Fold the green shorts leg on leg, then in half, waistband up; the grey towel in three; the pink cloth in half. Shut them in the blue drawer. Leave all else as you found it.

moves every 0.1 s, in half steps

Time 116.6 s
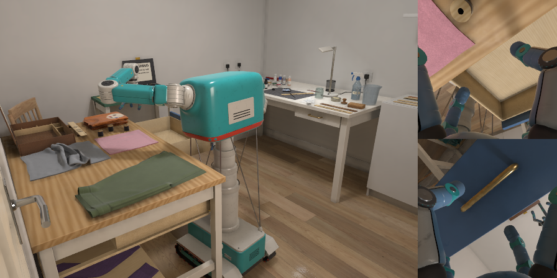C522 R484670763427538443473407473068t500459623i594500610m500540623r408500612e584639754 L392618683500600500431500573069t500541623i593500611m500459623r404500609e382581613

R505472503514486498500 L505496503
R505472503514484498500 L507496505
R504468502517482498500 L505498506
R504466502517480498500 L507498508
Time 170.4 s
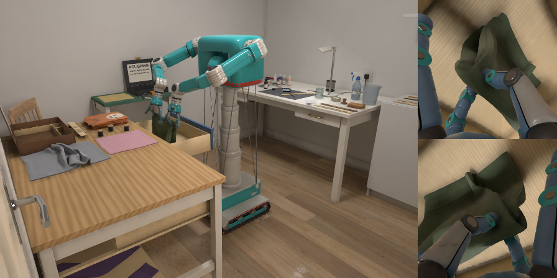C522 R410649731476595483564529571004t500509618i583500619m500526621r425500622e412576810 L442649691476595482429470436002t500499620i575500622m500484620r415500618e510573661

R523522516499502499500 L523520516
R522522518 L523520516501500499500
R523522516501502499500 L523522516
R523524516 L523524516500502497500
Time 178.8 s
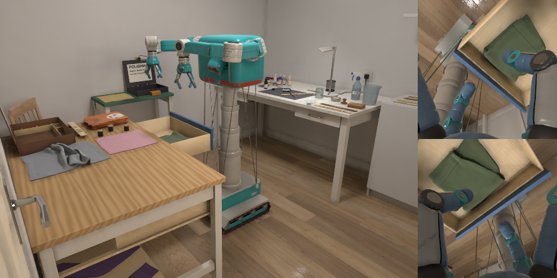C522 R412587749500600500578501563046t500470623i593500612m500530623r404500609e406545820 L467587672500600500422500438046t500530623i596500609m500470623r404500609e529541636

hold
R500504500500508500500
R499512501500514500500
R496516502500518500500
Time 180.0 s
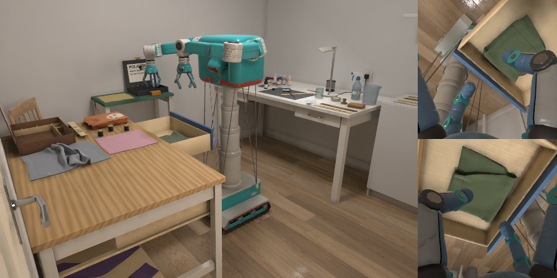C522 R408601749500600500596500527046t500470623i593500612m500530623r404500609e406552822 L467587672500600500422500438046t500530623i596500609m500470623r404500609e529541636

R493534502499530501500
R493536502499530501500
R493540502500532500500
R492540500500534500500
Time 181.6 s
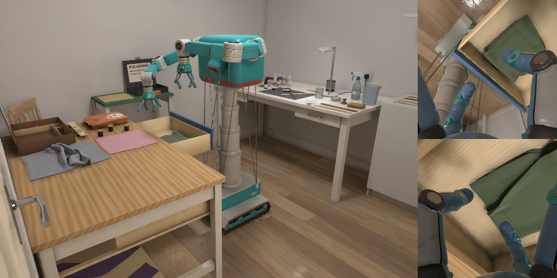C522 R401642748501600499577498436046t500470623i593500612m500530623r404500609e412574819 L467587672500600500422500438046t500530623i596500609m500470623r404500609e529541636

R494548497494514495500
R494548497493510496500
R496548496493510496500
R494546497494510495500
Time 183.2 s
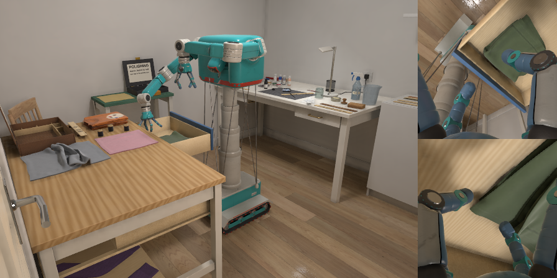C522 R398676745512598483557479421046t500470623i593500612m500530623r404500609e422592812 L467587672500600500422500438046t500530623i596500609m500470623r404500609e529541636

hold
R501492501
R504478504503496503500e489484509
R507462507506492505500
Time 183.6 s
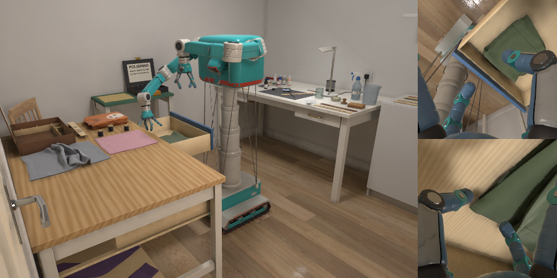C522 R398673745511598485559481421046t500470623i593500612m500530623r404500609e421591813 L467587672500600500422500438046t500530623i596500609m500470623r404500609e529541636

R509450505507488507500
R511448505507488507500
R511446505507488507500
R512446508507486507500
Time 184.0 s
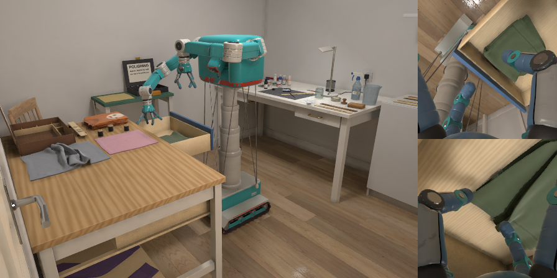C522 R400664746507599490566488426046t500470623i593500612m500530623r404500609e417585817 L467587672500600500422500438046t500530623i596500609m500470623r404500609e529541636

R510442507507486507500
R509440505509486508500
R509440503510486507500
R506440503510484507500
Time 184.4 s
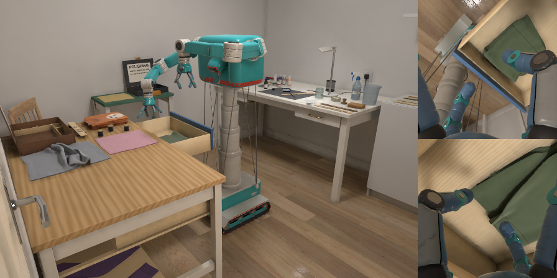C522 R401651748502600498575497434046t500470623i593500612m500530623r404500609e414579818 L467587672500600500422500438046t500530623i596500609m500470623r404500609e529541636

R506440503506476505500
R507438501503470503500
R507438498501466501500
R507438496500464500500
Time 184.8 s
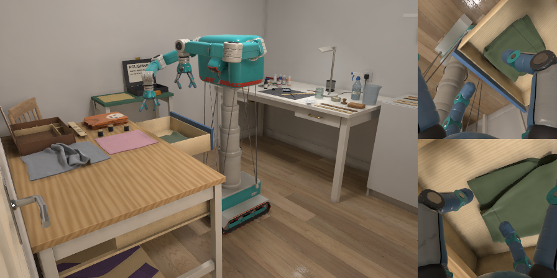C522 R402640748499600500586500449046t500470623i593500612m500530623r404500609e411572819 L467587672500600500422500438046t500530623i596500609m500470623r404500609e529541636

R510438493500464500500
R511436491500464500500
R512436487500462500500
R514438485501462499500
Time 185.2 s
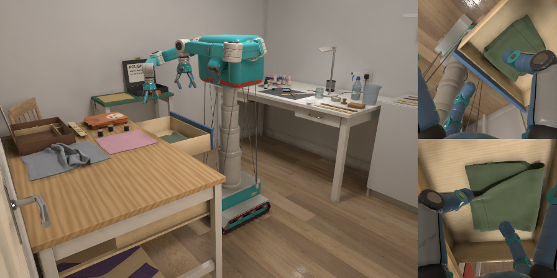C522 R404627746500600499597500475046t500470623i593500612m500530623r404500609e409565818 L467587672500600500422500438046t500530623i596500609m500470623r404500609e529541636

R515440484500464500500
R518440481500464500500
R519440480500464500500
R521442478500464500500
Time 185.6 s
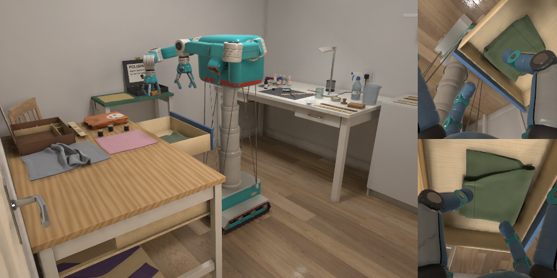C522 R408613741500600499600500505046t500470623i593500612m500530623r404500609e407560814 L467587672500600500422500438046t500530623i596500609m500470623r404500609e529541636

R521444478500466500500
R521444475500466500500
R521444475500466500500
R521448475501468501500
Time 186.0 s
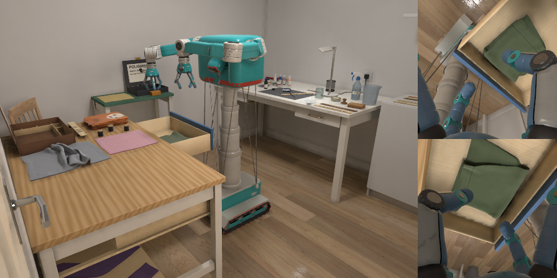C522 R412602735500600499595500531046t500470623i593500612m500530623r404500609e406554809 L467587672500600500422500437046t500530623i596500609m500470623r404500609e529541636

R521450475501468501500
R522452474500470500500
R521454475500472500500
R521456475500472500500
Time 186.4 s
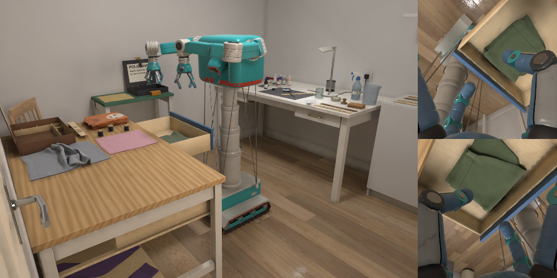C522 R416593730500600500586500551046t500470623i593500612m500530623r404500609e406549802 L467587672500600500422500438046t500530623i596500609m500470623r404500609e529541636

R519458477500474500500
R518464478500476500500
R512478487500486500500
hold
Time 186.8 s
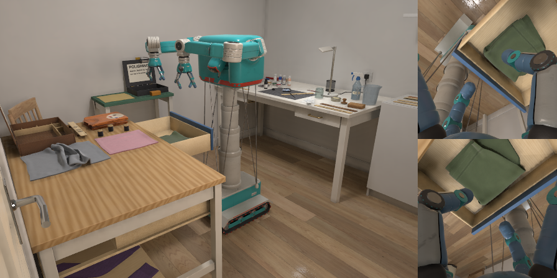C522 R419587726500600500578500562046t500470623i593500612m500530623r404500609e407546797 L467587672500600500422500438046t500530623i596500609m500470623r404500609e529540636

hold
hold
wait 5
R502498504 L500498503 B500501502
B500501507
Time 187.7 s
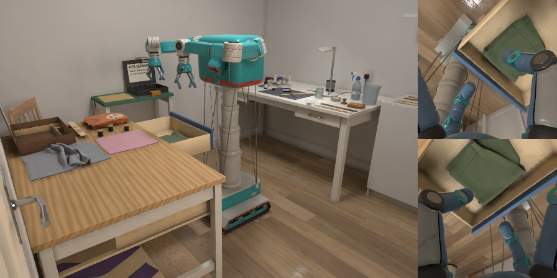C522 R419587726500600500578500562046t500470623i593500612m500530623r404500609e407546797 L467587672500600500422500437046t500530623i596500609m500470623r404500609e529541636

B500501516
B500501525
R504496499 L506496500 B500502532
B500503538
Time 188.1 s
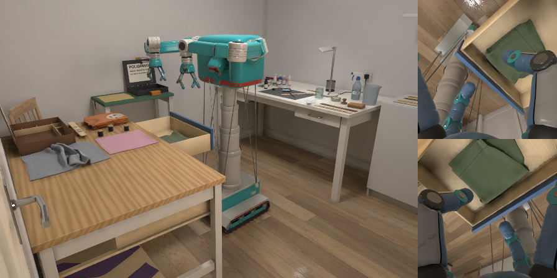C522 R421587720500600500574500567046t500470623i593500612m500530623r404500609e405546789 L472587668500600500426500433046t500530623i596500609m500470623r404500609e537540636

B500504545
B500505551
B500507557
R502496499 B500509562
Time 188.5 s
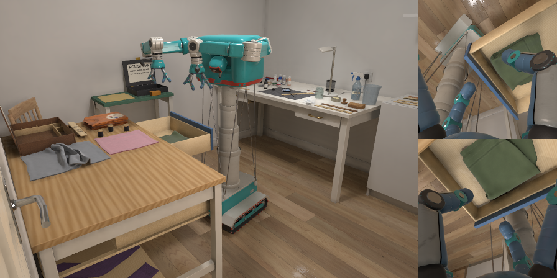C522 R427587706500600500565500576046t500470623i593500612m500530623r404500609e401546771 L484587662500600500435500424046t500530623i596500609m500470623r404500609e555541639

R502496499500498500500 L502496499 B501511567
Re500494500 B501514572
L502498499 B502517573
L501498502 B502519576
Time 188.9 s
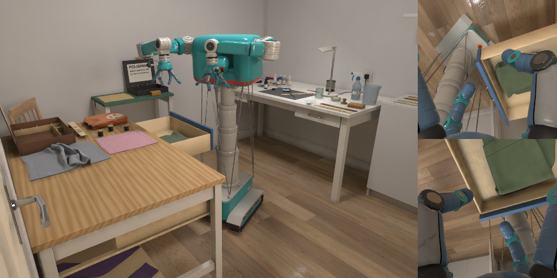C522 R439587687500600500547500588046t500470623i593500612m500530623r404500609e401545744 L505587656500600500452500412046t500530623i596500609m500470623r404500609e580540649

R503498501 B503522578
B504525579
B505528576
B505531568
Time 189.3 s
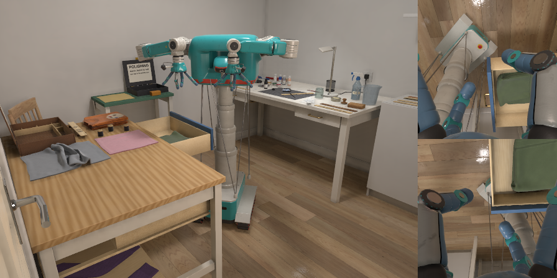C522 R464587664500600500520500598046t500470623i593500612m500530623r404500609e409545711 L535587653500600500480500402046t500530623i596500609m500470623r404500609e606540665

L498496502 B504533566
B503537560
B503539558
B503542558
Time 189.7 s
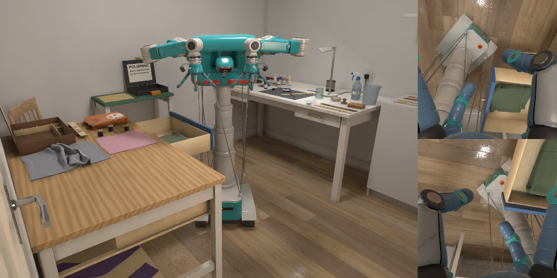C522 R487587649500600500495500600046t500470623i593500612m500530623r404500609e423545682 L559587656500600500504500400046t500530623i596500609m500470623r404500609e625540685

B502545550
B502547544
B501550538
B501552532
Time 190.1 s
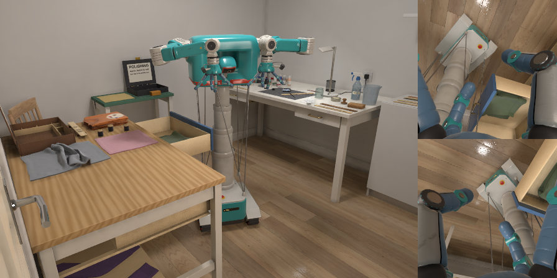C522 R506587642500600500478500597046t500470623i593500612m500530623r404500609e439545660 L576587661500600500522500402046t500530623i596500609m500470623r404500609e637540703

B500554527
B500556521
R497496501500502500500 B499558514
L499496502 B499559506
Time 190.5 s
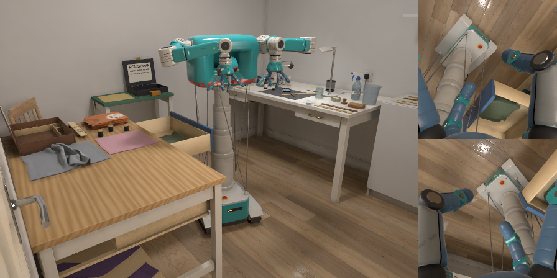C522 R522587638500600500465500594046t500470623i593500612m500530623r404500609e451545649 L589587666500600500535500406046t500530623i596500609m500470623r404500609e642540715

B498560502
R498496504 B497561498
B499562495
B507561503
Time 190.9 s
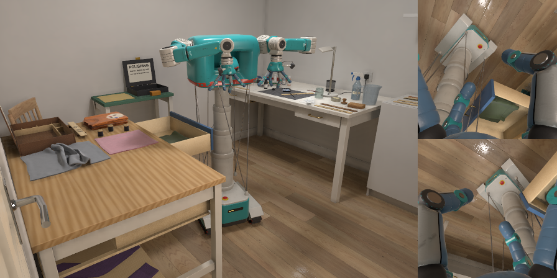C522 R525587637500600500463500593046t500470623i593500612m500530623r404500609e454545646 L591587667500600500537500407046t500530623i596500609m500470623r404500609e643540717

B521562499
B535561497
R499502493 B545560499
B552560502
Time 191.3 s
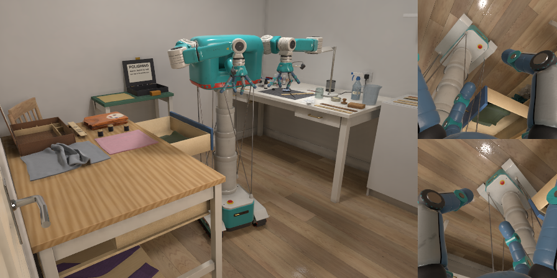C522 R538587622500600500457500590046t500470623i593500612m500530623r404500609e467545627 L602587657500600500543500410046t500530623i596500609m500470623r404500609e652540710

B557560504
B559560504
B556560503
B549560500
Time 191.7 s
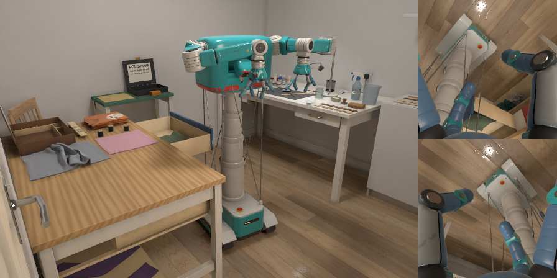C522 R558588599500600500451500587046t500470623i593500612m500530623r404500609e486545599 L620588638500600500550500413046t500530623i596500609m500470623r404500609e665540695

B540560495
B528561489
B514561483
B503562476
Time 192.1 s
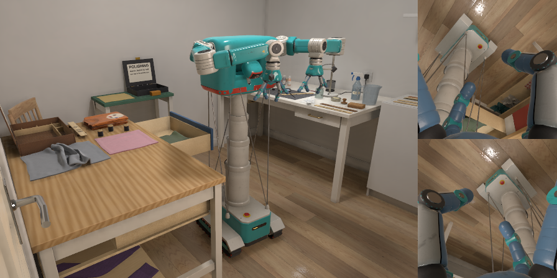C522 R570588587500600500447500585046t500470623i593500612m500530623r404500609e498545584 L630588629500600500553500415046t500530623i596500609m500470623r404500609e672540688

L495494506 B500562468
B502560469
L502500497 B505559463
R505500496 B508559445
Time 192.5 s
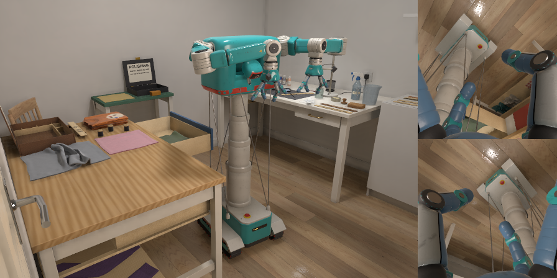C522 R567587585500600500451500587046t500470623i593500612m500530623r404500609e495545584 L628587624500600500550500413046t500530623i596500609m500470623r404500609e673540680

R494496501 B511558431
L493494503 B513555423
R497498501 B516552417
L502500497 B518550409
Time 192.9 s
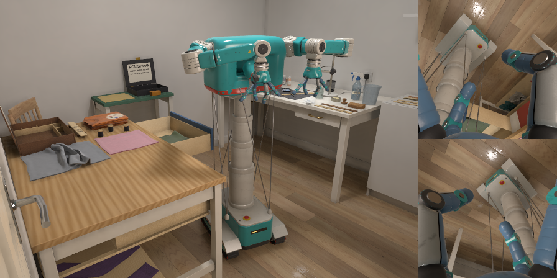C522 R556587579500600500461500592046t500470623i593500612m500530623r404500609e483545587 L621587611500600500539500408046t500530623i596500609m500470623r404500609e672540658

L497498496500502500500 B520547402
B522544399
B525540397
R500498500 B527536392
